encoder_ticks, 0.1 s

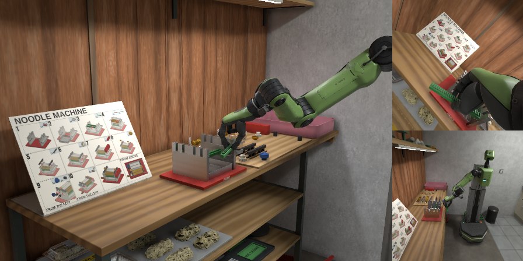R joints 19 47 98 -109 65, 458 -542 153, -8 -16 -98, 17 -97 15, 9, tips 15 34 124, 24 58 125, 6 58 125, -10 43 56. Torso joints 697. Base. Camera 1513 44 469, -81 -55 -22, -56 83 0
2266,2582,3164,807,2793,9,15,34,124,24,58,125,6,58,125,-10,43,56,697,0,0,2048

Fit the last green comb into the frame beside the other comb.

2178,2677,3188,802,2927,0,17,48,120,22,51,123,6,52,122,-10,43,56,697,0,0,2048
